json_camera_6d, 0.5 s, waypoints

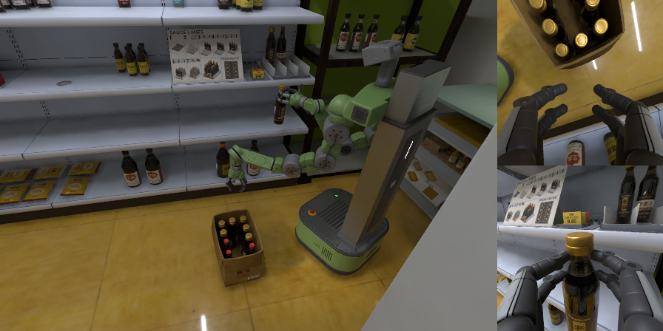R 202 -428 1594, -65 -45 61, 76 -38 54, 24, tips 18 -19 145, 18 20 145, -18 32 146, -18 -30 146. L -72 134 1599, -2 80 60, -98 -14 15, 39, tips 18 27 147, 18 -27 147, -18 -27 147, -18 28 147. Base. Camera 1489, 3 -80 -60
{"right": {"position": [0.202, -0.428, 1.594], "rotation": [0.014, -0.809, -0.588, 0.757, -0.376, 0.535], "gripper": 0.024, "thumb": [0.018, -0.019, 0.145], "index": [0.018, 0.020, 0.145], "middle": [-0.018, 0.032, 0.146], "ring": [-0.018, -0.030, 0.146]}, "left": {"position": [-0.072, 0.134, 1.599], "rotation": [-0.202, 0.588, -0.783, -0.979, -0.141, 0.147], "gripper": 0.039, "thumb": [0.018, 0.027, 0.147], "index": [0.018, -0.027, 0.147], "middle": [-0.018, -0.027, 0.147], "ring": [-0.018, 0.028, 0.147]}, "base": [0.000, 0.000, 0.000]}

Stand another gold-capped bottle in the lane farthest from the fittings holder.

{"right": {"position": [0.252, -0.542, 1.553], "rotation": [0.014, -0.810, -0.586, 0.857, -0.292, 0.424], "gripper": 0.009, "thumb": [0.018, 0.009, 0.130], "index": [0.018, -0.021, 0.119], "middle": [-0.018, -0.019, 0.119], "ring": [-0.018, 0.021, 0.117]}, "left": {"position": [-0.091, 0.238, 1.575], "rotation": [0.173, 0.594, -0.786, -0.985, 0.082, -0.154], "gripper": 0.039, "thumb": [0.018, 0.028, 0.147], "index": [0.018, -0.027, 0.147], "middle": [-0.018, -0.028, 0.147], "ring": [-0.018, 0.028, 0.146]}, "base": [0.000, 0.000, 0.000]}
